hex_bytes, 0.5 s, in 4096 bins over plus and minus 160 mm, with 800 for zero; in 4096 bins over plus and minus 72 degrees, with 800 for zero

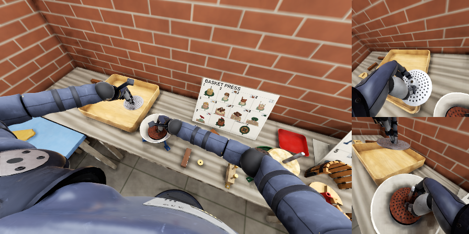R -105 662 382, -42 91 -5, -12 0 99, 6, tips 15 32 124, 16 63 126, 6 44 68, -9 40 60, -21 40 54. L -239 542 491, 28 96 8, 31 -1 -95, 8, tips 16 -32 124, 15 -63 125, 7 -45 63, -10 -43 56, -22 -42 51. Base. Head 17 55. Camera 1543, 0 82 57, 100 0 0

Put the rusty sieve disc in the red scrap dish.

9778054C9800800800FFF8008008008008008008028087CE7F480C7F17FB8117E3800800800800800800FFF800800800800800800800800800800800800800800800800800800800800
